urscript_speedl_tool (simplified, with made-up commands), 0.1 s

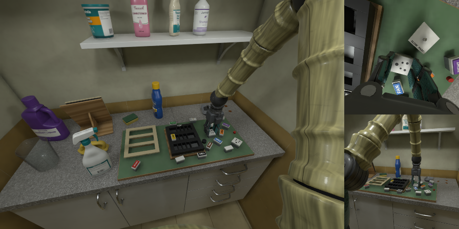R 236 597 608, -1 100 -1, 97 1 23, 44. Base. Head -15 38. Camera 658, 0 61 79, 100 0 0

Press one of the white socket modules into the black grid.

speedl(in_tool([0.000, 0.000, 0.000, 0.00, 0.00, 0.00]), a=5)
rq_move(177)
set_base([0.000, 0.000, 0.00])
set_head([0.00, 0.00])
